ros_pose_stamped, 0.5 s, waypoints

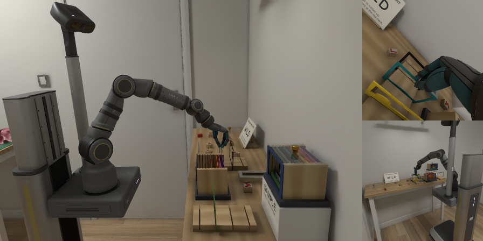R 556 205 907, 5 0 -100, 100 0 5, 0, tips 13 31 105, 20 43 106, 5 44 106. Base. Camera 465 -865 1296, -8 97 -24, 100 7 -5
pose: {position: {x: 0.5559, y: 0.2052, z: 0.9067}, orientation: {x: 0.709, y: 0.705, z: 0.018, w: 0.019}}
gripper: {position: 0.0000}
thumb: {thumb_x: 0.0125, thumb_y: 0.0313, thumb_z: 0.1047}
index: {index_x: 0.0200, index_y: 0.0433, index_z: 0.1056}
middle: {middle_x: 0.0052, middle_y: 0.0440, middle_z: 0.1058}
base: {forward: 0.0000, left: 0.0000, turn_left: 0.000}

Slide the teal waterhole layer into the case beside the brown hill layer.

pose: {position: {x: 0.5555, y: 0.2049, z: 0.9245}, orientation: {x: 0.709, y: 0.705, z: 0.018, w: 0.019}}
thumb: {thumb_x: 0.0125, thumb_y: 0.0323, thumb_z: 0.1037}
index: {index_x: 0.0195, index_y: 0.0419, index_z: 0.1050}
middle: {middle_x: 0.0052, middle_y: 0.0440, middle_z: 0.1048}
